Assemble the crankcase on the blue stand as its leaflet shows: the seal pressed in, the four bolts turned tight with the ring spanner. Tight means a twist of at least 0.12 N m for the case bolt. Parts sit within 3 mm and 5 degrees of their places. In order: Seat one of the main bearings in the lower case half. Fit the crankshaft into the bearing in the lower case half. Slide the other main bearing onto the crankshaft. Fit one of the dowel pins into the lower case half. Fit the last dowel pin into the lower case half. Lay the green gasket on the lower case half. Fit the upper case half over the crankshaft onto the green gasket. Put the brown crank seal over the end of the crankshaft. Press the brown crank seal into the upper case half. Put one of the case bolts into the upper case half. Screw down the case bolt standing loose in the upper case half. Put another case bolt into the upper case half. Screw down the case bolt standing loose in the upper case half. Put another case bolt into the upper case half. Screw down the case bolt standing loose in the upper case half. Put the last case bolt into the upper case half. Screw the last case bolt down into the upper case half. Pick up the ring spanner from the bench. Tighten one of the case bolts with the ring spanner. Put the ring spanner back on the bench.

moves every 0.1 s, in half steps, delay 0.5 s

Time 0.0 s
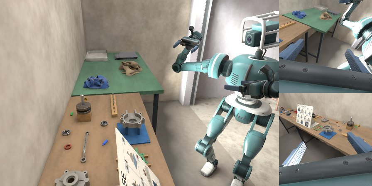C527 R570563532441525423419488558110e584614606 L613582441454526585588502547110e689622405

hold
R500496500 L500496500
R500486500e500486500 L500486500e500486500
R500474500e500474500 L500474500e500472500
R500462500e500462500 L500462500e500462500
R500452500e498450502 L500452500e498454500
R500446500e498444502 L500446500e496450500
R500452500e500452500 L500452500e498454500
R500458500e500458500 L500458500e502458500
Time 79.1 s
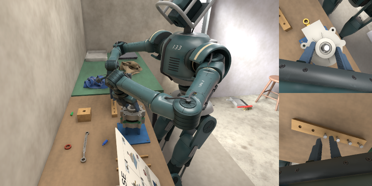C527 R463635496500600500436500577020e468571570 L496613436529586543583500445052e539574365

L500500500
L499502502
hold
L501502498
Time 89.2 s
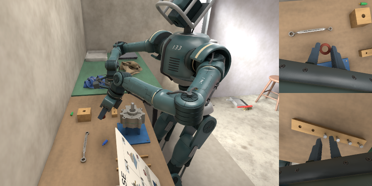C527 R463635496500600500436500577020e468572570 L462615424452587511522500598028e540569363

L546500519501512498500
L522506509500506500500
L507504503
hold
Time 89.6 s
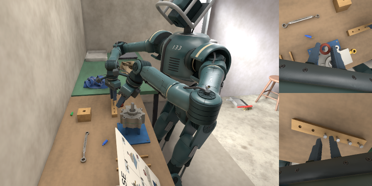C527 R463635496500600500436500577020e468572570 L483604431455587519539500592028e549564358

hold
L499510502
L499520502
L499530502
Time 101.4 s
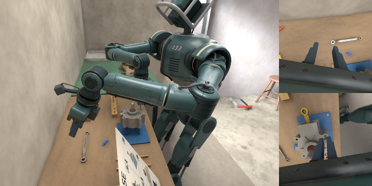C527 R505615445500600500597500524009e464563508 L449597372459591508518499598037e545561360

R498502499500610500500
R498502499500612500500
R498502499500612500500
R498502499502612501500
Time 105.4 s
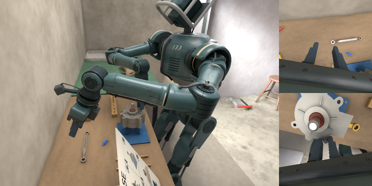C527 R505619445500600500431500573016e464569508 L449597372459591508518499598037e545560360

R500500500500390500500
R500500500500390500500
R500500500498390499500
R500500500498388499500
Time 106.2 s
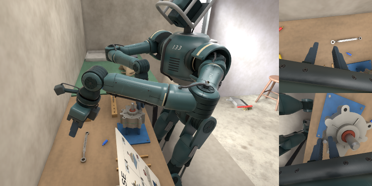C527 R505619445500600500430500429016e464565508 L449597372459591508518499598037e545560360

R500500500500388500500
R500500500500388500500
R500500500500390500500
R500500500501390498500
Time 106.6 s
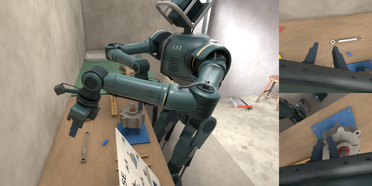C527 R505619445500600500503500400016e464563508 L449597372459591508518499598037e545560360

R500500500501396498500
R500500500500434500500
R500500500499474502500
hold
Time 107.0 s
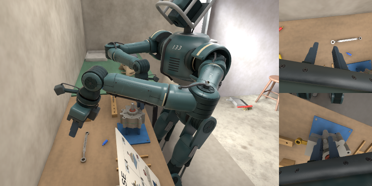C527 R505619445500600500574500433016e464562508 L449597372459591508518499598037e545560360

hold
R500500500500502500493
R500500500500510500500
R500500500500546500500
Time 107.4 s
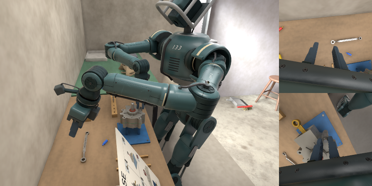C527 R505619445500600500599500486016e464561507 L449597372459591508518499598037e545560360

R500500500500586500500
R500500500500606500500
R500500500500610500500
R500500500500612500500
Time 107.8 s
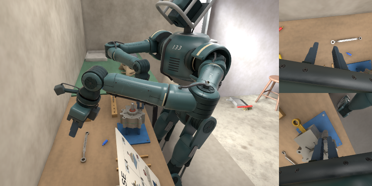C527 R505619445499600500599501485011e464561507 L449597372459591508518499598037e545560360

R500500500500610500500
R501500498500610500500
R501500498500610500500
R501500498500610500500
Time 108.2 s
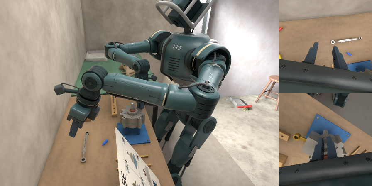C527 R505619445499600500573501432010e464561507 L449597372459591508518499598037e545560360

R501500498500612500500
R501500498500612500500
R501500498500610500500
R501500498499610502500
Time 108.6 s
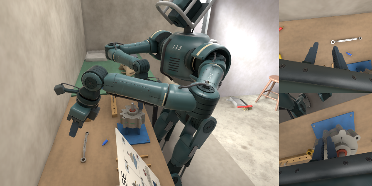C527 R505619445500600500501500400009e464562508 L449597372459591508518499598037e545560360

R499500497499612502500
R500500496500612500500
R500500496500610500500
R499500497499610502500e502516501
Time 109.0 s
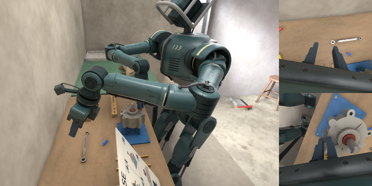C527 R505619445500600501429501430010e464564508 L449597372459591508518499598037e545560360

R499500497499612502500
R499500497499612502500
R497500497499610502500
R497500497499610502500
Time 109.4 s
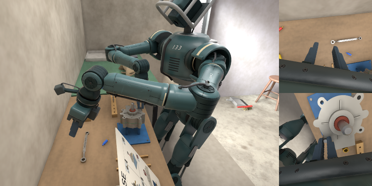C527 R505619445501600501400501503010e464565508 L449597372459591508518500598037e545560360

R497500497500612500500
R497502497499612502500
R496502499499612502500
R496502499499610502500
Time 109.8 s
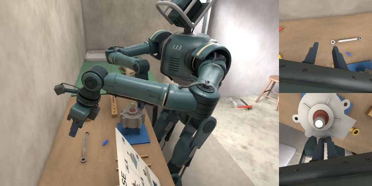C527 R505619445500600500433500574009e464568508 L449597372459591508518499598037e545560360

R496500499500604500506
R496500499502566501500
R498502499500518500500
R502502501500458500500
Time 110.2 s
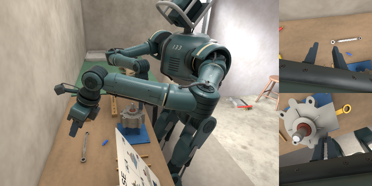C527 R505619445500600500507500600010e465571508 L449597372459591508518499598037e545560360

R500500500500414500500
R500498500500394500500
R500500500498388499500
R500500500498388499500
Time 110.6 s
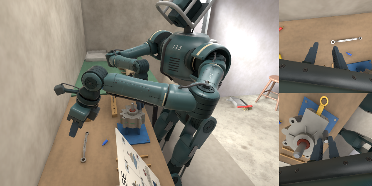C527 R505619445500600500561500579015e465573508 L449597372459591508518499598037e545560360

R500500500500388500500
R500500500500390500500
R500500500498390499500
R500500500498390499500
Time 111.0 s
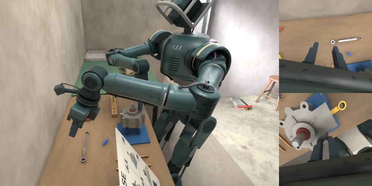C527 R505619445500600500505500600015e465571508 L449597372459591508518499598037e545560360

R500500500500388500500
R500500500500388500500
R500500500500390500500
R500500500498390499500
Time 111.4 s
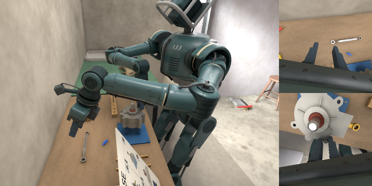C527 R505619445500600500432500573015e464568508 L449597372459591508518499598037e545560360

R500500500498390499500
R500500500500388500500
R500500500500388500500
R500500500500390500500
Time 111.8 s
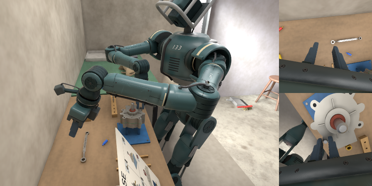C527 R505619445500600500400500501015e464566508 L449597372459591508518499598037e545560360

R500500500500390500500
R500498500500390500500
R500498500500390500500
R500500500501388498500
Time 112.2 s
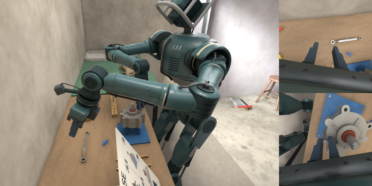C527 R505619445500600500430500428015e464564508 L449597372459591508518499598037e545560360

R500502500501388498500
R500500500500388500500
R500500500498390499500
R500500500498390499500
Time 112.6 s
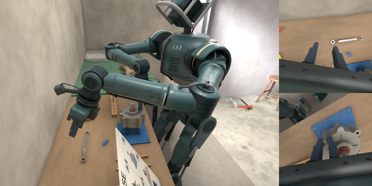C527 R505619445500600500503500400015e464562508 L449597372459591508518499598037e545560360

R500500500500396500500
R500500500500434500500
R500500500500476500500
R500500500500496500500
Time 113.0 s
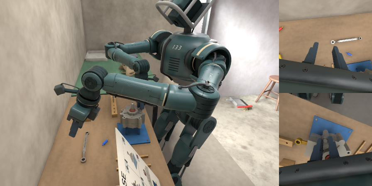C527 R505619445500600500574500433015e464561507 L449597372459591508518499598037e545560360

hold
hold
R500500500500502500493
R500500500500510500500
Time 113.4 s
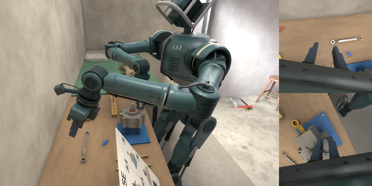C527 R505619445500600500599500486015e464560507 L449597372459591508518499598037e545560360

R500500500500546500500
R500500500500584500500
R500500500500606500500
R500500500502610501500
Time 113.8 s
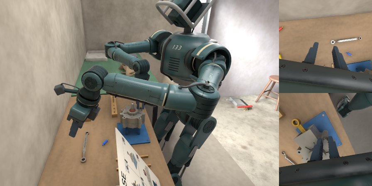C527 R505619445500600500599500486015e464560507 L449597372459591508518499598037e545560360

R500500500502612501500
R500500500500612500500
R501500498500610500500
R501500498500610500500
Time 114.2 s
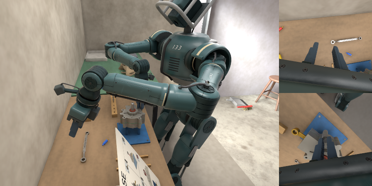C527 R505619445500600500585500448010e464561508 L449597372459591508518499598037e545560360

R501500498500610500500
R501500498500612500500
R501500498500610500500
R501500498499612502500
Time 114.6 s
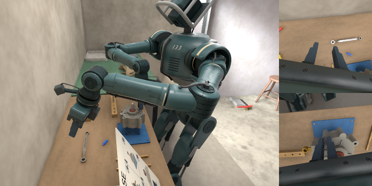C527 R505619445500600500521500402009e464562508 L449597372459591508518499598037e545560360

R501500498499612502500e503518499
R500500496500610500500
R500500496500610500500
R500500496499612502500
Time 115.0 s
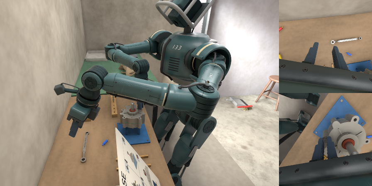C527 R505619445500600501444501417009e464563508 L449597372459591508518499598037e545560360

R499500497499612502500
R499500497499610502500
R497500497499610502500
R497500497499610502500
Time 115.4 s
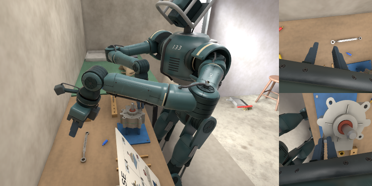C527 R505619445501600501402501482010e464566508 L449597372459591508518499598037e545560360

R497500497499612502500
R497502497500612500500
R497502497499612502500
R496502499499612502500
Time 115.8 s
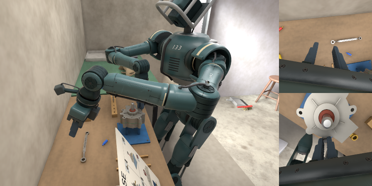C527 R505619445500600501419500559009e464568508 L449597372459591508518499598037e545560360

R496502499499612502500
R496502499500604500506
R496500499500566500500
R498500499500516500500
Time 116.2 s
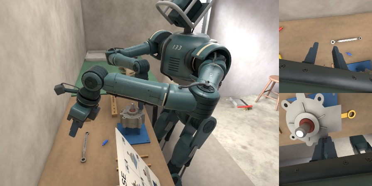C527 R505619445501600500486500599009e465570508 L449597372459591508518499598037e545560360

R500500500500458500500
R502500501500414500500
R500500500500394500500
R500500500500388500500
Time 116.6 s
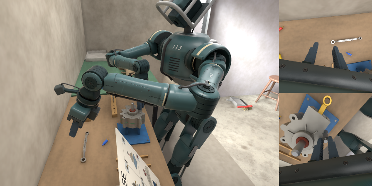C527 R505620445500600500558500581016e465573508 L449597372459591508518499598037e545560360

R500500500498388499500
R500500500498390499500
R500500500500390500500
R500500500500390500500
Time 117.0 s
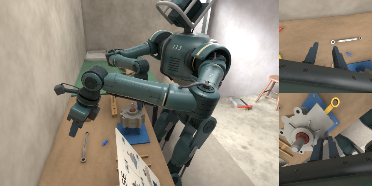C527 R505620445500600500525500597016e465572508 L449597372459591508518499598037e545560360

R500500500498388499500
R500500500498388499500
R500500500500390500500
R500500500500390500500
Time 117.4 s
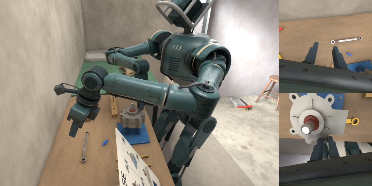C527 R505620445500600500447500585016e464569508 L449597372459591508518499598037e545560360

R500500500500390500500
R500500500498388499500
R500500500498388499500
R500500500500388500500
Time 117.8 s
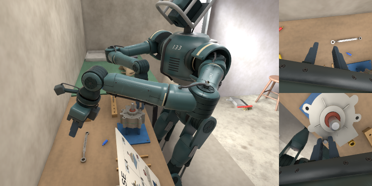C527 R505620445500600500402500521016e464567508 L449597372459591508518499598037e545560360

R500500500500390500500
R500500500500390500500
R500500500500390500500
R500500500500390500500
